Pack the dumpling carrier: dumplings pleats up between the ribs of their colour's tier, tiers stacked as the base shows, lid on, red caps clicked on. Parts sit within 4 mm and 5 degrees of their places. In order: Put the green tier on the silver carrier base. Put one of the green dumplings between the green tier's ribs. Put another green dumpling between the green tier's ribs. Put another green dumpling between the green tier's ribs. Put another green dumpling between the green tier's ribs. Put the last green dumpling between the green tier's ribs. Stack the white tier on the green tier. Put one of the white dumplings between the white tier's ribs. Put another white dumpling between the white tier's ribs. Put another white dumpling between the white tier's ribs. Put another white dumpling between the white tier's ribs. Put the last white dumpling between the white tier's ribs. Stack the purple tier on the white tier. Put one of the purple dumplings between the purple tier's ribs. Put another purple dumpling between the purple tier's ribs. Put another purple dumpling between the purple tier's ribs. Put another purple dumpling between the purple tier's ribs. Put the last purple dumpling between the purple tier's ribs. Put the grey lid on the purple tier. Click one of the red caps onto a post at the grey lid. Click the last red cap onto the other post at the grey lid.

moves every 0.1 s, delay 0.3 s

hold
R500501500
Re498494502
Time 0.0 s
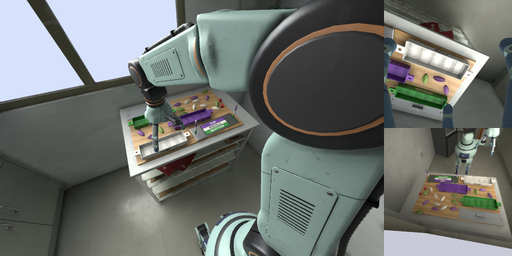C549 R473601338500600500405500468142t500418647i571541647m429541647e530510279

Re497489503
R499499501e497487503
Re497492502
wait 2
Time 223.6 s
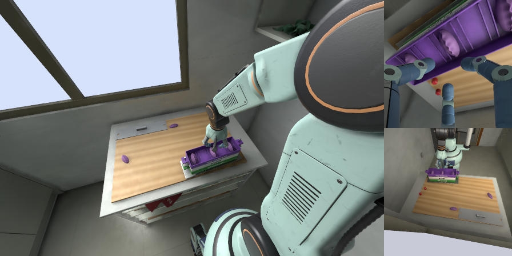C549 R530632345509599513425498567042t500471646i525514646m475515646e541508280

B501538500
B501538500
B502537500
B502535500
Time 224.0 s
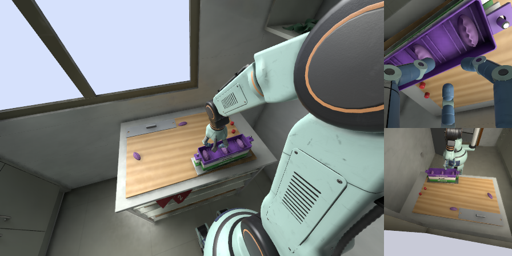C549 R531632345509599513425498567042t500471646i525514646m475515646e542508280

B501533501
B501531501
B501529500
B501527500
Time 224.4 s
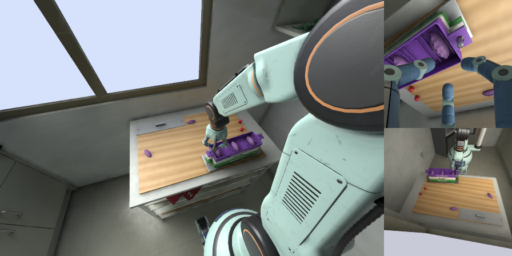C549 R531632345509599513425498567042t500471646i525514646m475515646e542508279

B500523500
B500520500
B501516500
B501512500
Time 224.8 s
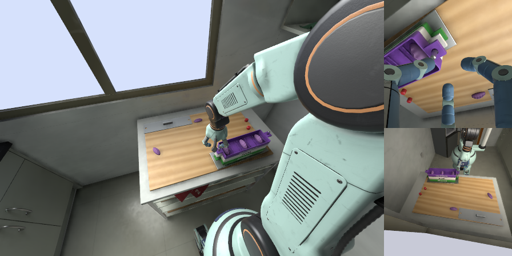C549 R531632345509599513425498567042t500471646i525514646m475515646e543508280

B500509500
hold
hold
hold
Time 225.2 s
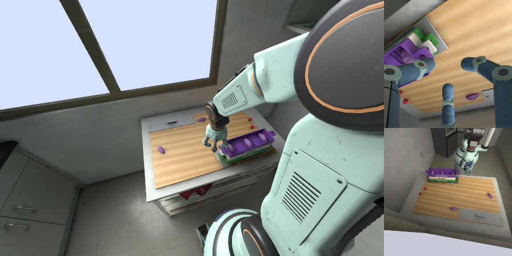C549 R531632345509599513425498567042t500471646i525514646m475515646e542508280

hold
hold
hold
hold
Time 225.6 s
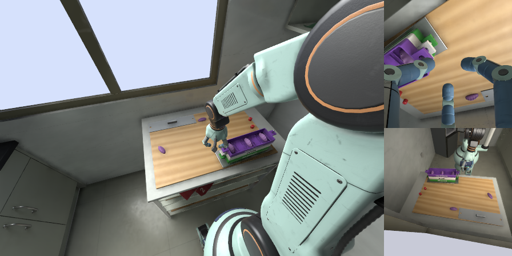C549 R530632345509599513425498567042t500471646i525514646m475515646e541508280

hold
R499503507500501500500
R498506516499503501500
R497510528499505502500
R496514540499507502500
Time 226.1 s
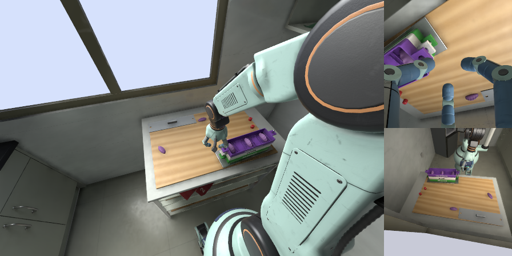C549 R530632346509599513426498567042t500471646i525514646m475515646e541508281

R495517547499509502500
R495518550499509502500
R495518552499510502500
R495519553498510503500
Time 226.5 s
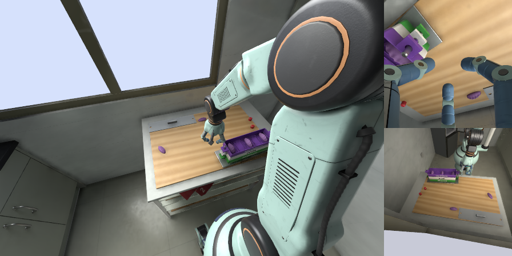C549 R529636357508599511431498572042t500471646i525514646m475515646e539512292

R494519552499509503500
R494518552499509502500
R494518552499510502500
R495519552499510502500
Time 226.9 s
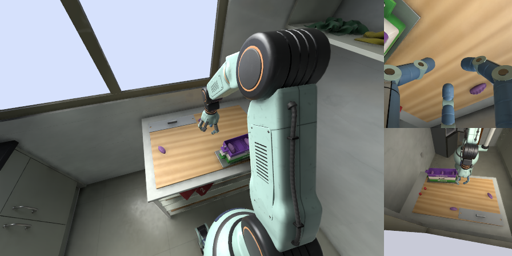C549 R527645382505600506443498582042t500471646i525515646m475515646e536529316

R495519553499510502500
R494518552499510502500
R494518549499509502500
R495516544499508501500
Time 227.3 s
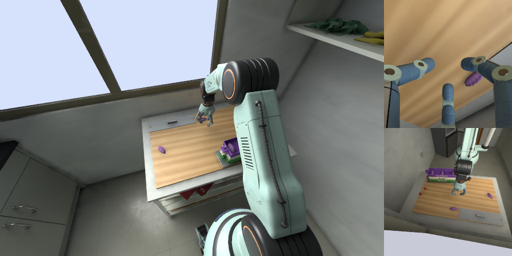C549 R524653405503600502456500590042t500471646i525515646m475515646e535549332

R497512533499506501500
R498508521500504501500
R499503510
hold
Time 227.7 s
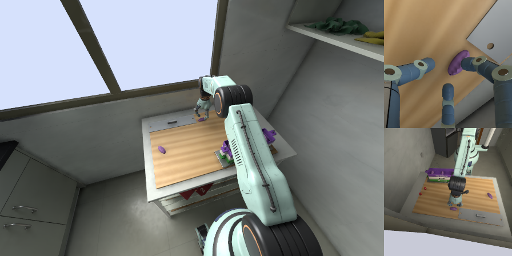C549 R522660424501600498468502595042t500471646i525515646m475515646e534577344

hold
hold
R500507501
R499514501500499500500
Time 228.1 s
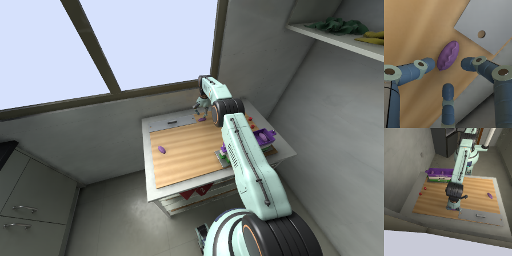C549 R522661428500600499470501596042t500471646i525515646m475515646e534582345

R499521501500498500500
R500522501
R500519500
R500512500
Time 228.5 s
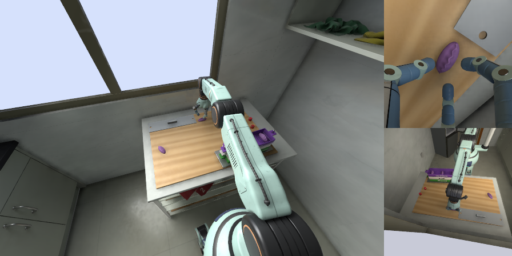C549 R522665429500600499470501595042t500471646i525515646m475515646e534587345

hold
hold
R500500501
Rt500504500i496498500m504498500
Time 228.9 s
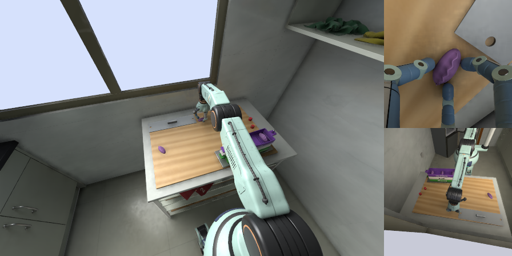C549 R522672429501600499469501595042t500471646i525515646m475515646e534590346

R500500500
Ri496498500m504498500
Rt500504500i496498500m504497500
Rt500499500i500499500m501499500
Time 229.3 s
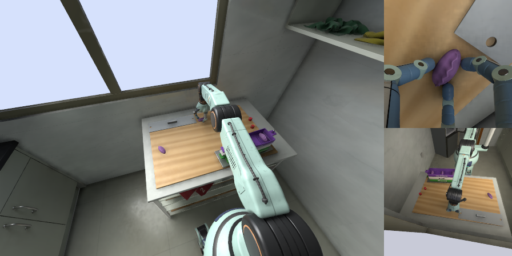C549 R522672429500600499469501595039t500473646i524514646m476514646e534591346

Rt500502499i496497498m504497498
Rt500505498i493496497m507496497
hold
Rm505497498
Ri496497498
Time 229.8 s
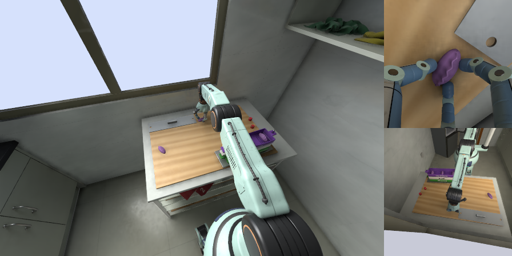C549 R522672429500600499469501595034t500474646i521512646m479512646e534591346

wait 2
R500496500i497497499m504496498
R500490500
R501481498
R504475495500503499500
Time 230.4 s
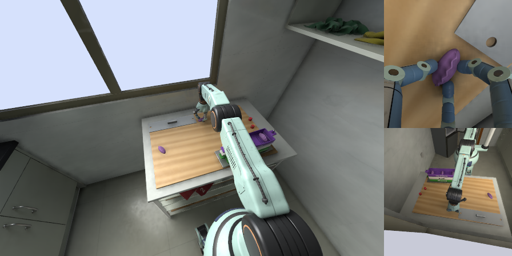C549 R522672429500600499469501595030t500475646i519511645m481512646e534590346

R510472486500509499500
R515475477501514499500
R519479471501517499500
R521485469500519499500
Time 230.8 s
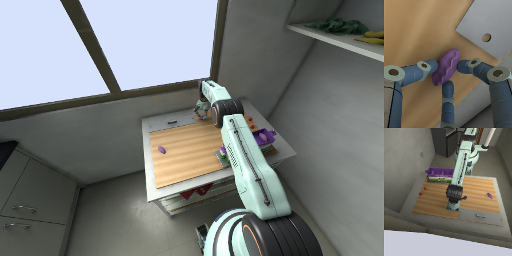C549 R523663427501600499472501596030t500475646i519511646m481511646e535576344

R521489469500519498500t500506498i497496499
R520489469500519498500
R520489468500519499500
R521489469500519499500
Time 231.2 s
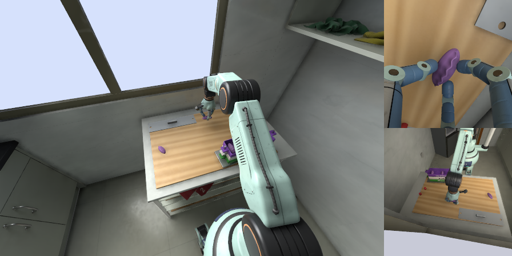C549 R531655415502600500498500600030t500476646i519511646m481511645e538554336

R521489469500519499500
R521489469501519498500
R521489469501519498500
R520489469500519499500
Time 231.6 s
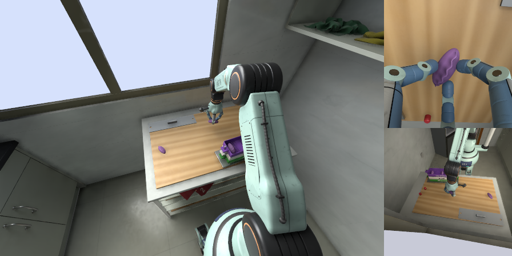C549 R540651401504600501526498596029t500476646i519510646m481511645e542540327

R520489470500519499500
R520489470501519499500
R520489469501518499500
R521488469501519498500
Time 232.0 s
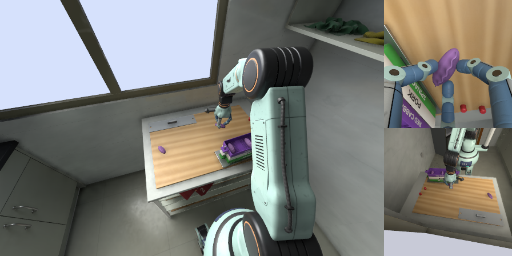C549 R549646387506600501553496585029t500476646i519510646m481511645e546529318

R521489470501519498500
R520489470502518499500m503496499
R520490469502518499500
R520491470501518499500
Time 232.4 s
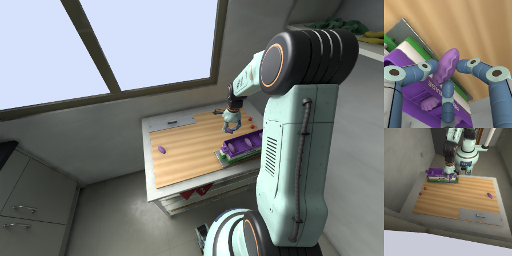C549 R558641374508600502575493566029t500476646i519510646m481511645e549521307

R518495473501517499500
R515501478501514499500
R510512485501509499500
R505521493500505499500
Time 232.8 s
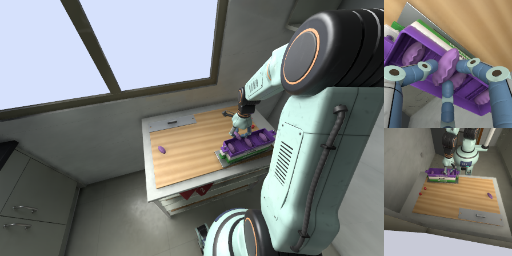C549 R567637361510600502590490544029t500476646i519510646m481510646e551514297

R502522498
R500518500
R500510499
R500504499
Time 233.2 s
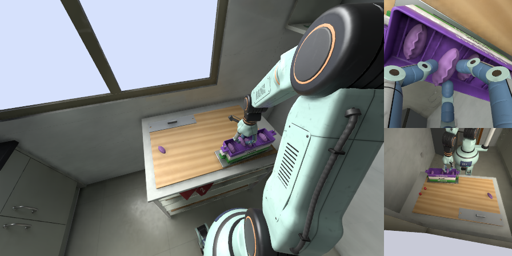C549 R570643355511599502594489532029t500476646i519510646m481510646e552516300

R500500500
hold
hold
hold
